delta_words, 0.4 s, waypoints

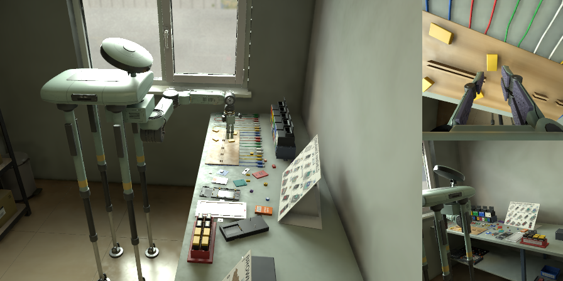R 116 978 1993, 0 100 -1, 25 -1 -97, 35. Base. Camera 1809, 0 46 89, 100 0 0

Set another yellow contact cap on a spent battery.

R right 17 down 18 away 4 tipaway 0 B500500500
